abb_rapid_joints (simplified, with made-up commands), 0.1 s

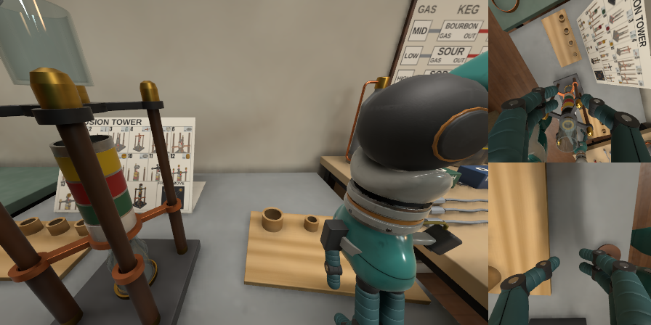R joints 84 52 -95 122 -107 69 91, 336 -131 818, 2 -1 -100, -100 0 -2, 28, tips 0 -23 145, 12 22 146, -12 22 146. L joints 118 80 -85 85 -67 106 8, 452 346 1203, 0 2 -100, 91 -41 -1, 34, tips 0 26 146, 12 -25 147, -12 -25 146. Torso joints 484. Base. Head 1 23. Camera 202 0 1076, 92 2 -39, 2 -100 0
T_ROB_R: MoveAbsJ [83.9,52.1,-95.2,121.9,-107.3,68.6,90.8], v10, fine, tool0;
T_ROB_R: g_MoveTo 28.3;
T_ROB_R: Set_thumb [0.0,-23.4,145.0];
T_ROB_R: Set_index [11.5,22.3,146.3];
T_ROB_R: Set_middle [-11.5,21.9,146.2];
T_ROB_L: MoveAbsJ [118.1,80.3,-84.8,85.3,-67.0,106.3,7.5], v10, fine, tool0;
T_ROB_L: g_MoveTo 33.7;
T_ROB_L: Set_thumb [0.0,25.8,145.7];
T_ROB_L: Set_index [11.5,-25.1,146.8];
T_ROB_L: Set_middle [-11.5,-24.8,146.4];
Set_torso [483.9];
Set_base [0.0,0.0,0.0];
Set_head [1.1,23.0];

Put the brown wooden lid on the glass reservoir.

T_ROB_R: MoveAbsJ [84.0,51.9,-95.1,121.8,-107.3,68.7,90.9], v80, fine, tool0;
T_ROB_R: g_MoveTo 28.5;
T_ROB_R: Set_thumb [0.0,-23.6,145.1];
T_ROB_R: Set_index [11.5,22.4,146.2];
T_ROB_R: Set_middle [-11.5,20.9,145.9];
T_ROB_L: MoveAbsJ [118.0,80.4,-84.8,85.2,-67.0,106.3,7.3], v80, fine, tool0;
T_ROB_L: g_MoveTo 33.3;
T_ROB_L: Set_thumb [0.0,25.6,145.7];
T_ROB_L: Set_index [11.5,-25.2,146.8];
T_ROB_L: Set_middle [-11.5,-24.9,146.4];
Set_base [-5.3,20.8,-3.5];
